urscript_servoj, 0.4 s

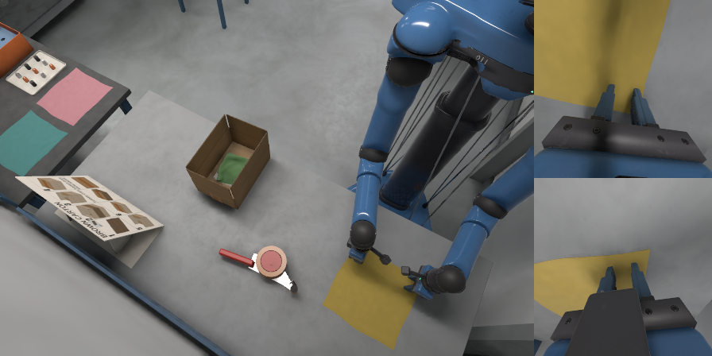R joints -16 5 101 10 -103 108, 450 -72 16, 0 18 -98, -100 0 0, 30. L joints -9 4 103 10 -105 102, 449 116 16, 0 -18 -98, -100 -1 0, 31. Torso joints 696. Base. Camera 820 -169 1239, -34 -26 -90, -52 85 -5
servoj([-0.2753, 0.0877, 1.7671, 0.1752, -1.7996, 1.8874]) # right
rq_move(173) # right
servoj([-0.1629, 0.0612, 1.7989, 0.1793, -1.8250, 1.7888]) # left
rq_move(172) # left
set_torso([0.696])
set_base([0.000, 0.000, 0.0000])

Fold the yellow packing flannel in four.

servoj([-0.2748, 0.0925, 1.7826, 0.1777, -1.8215, 1.8905]) # right
servoj([-0.1618, 0.0659, 1.8115, 0.1816, -1.8450, 1.7920]) # left
set_base([0.000, 0.000, -0.0001])
